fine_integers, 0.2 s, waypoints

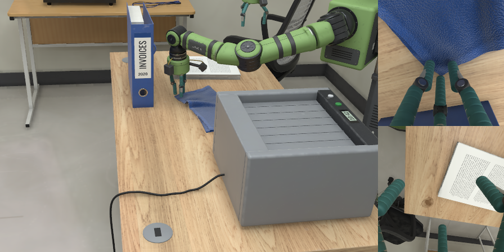R 474 54 225, 0 0 -100, 0 100 0, 102. L 542 440 30, -1 -10 -99, -81 59 -5, 23. Camera -484 1851 839, 50 -72 -48, -81 -58 4
47399,5383,22522,-10,31414,-2,10194,54155,44006,2951,13998,-27470,1287,2328

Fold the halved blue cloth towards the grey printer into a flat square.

47395,5359,22534,-14,31414,0,10200,54154,44008,1651,13969,-27503,1307,2331
